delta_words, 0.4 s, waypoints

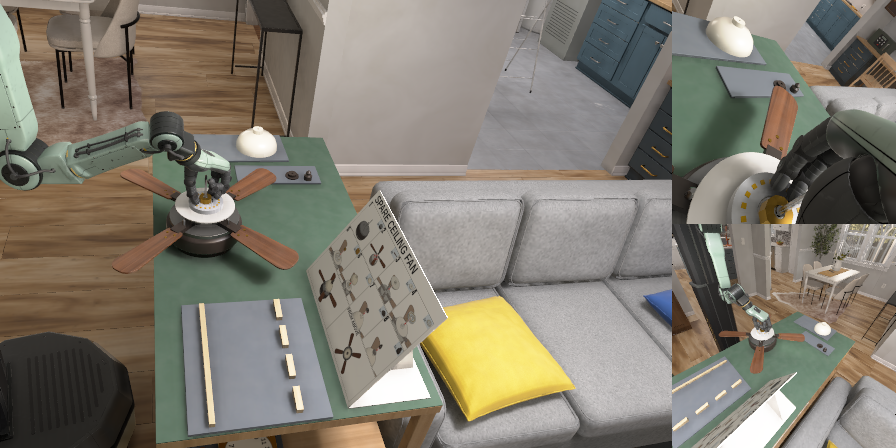R -195 869 1199, 1 100 0, 66 0 75, 39, tips 20 27 149, 31 85 150, 8 86 150, -14 48 80. Base. Camera 1014, 10 60 79, 99 -16 0

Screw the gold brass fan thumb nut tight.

R right 1 down 1 ccw 34 open 1t500499500i500500500m500500500r500500500 B500500500
